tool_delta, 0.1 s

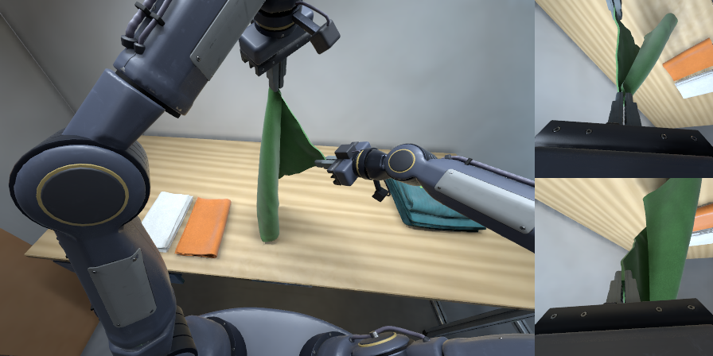R 149 374 422, -51 55 66, -68 22 -70, 3. L 18 160 422, 4 88 47, -77 33 -54, 3. Base. Head 6 46. Camera 1515, 0 72 70, 100 0 0

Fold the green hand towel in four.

R496497493500504496497 L496504500499501516497 E500500
